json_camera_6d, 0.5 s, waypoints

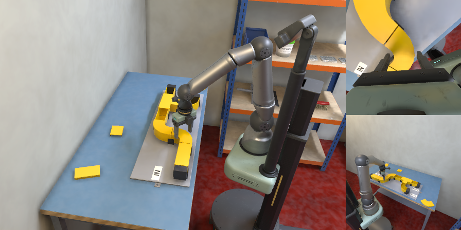R 50 85 1439, -4 82 57, 80 -32 51, 74. Base. Camera 980, 3 -82 -58
{"arm": {"position": [0.050, 0.085, 1.439], "rotation": [-0.596, -0.475, 0.647, 0.802, -0.317, 0.506], "gripper": 0.074}, "base": [0.000, 0.000, 0.000]}

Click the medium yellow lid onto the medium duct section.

{"arm": {"position": [-0.024, 0.081, 1.394], "rotation": [-0.742, -0.449, 0.498, 0.657, -0.340, 0.673], "gripper": 0.074}, "base": [-0.001, 0.000, 0.000]}
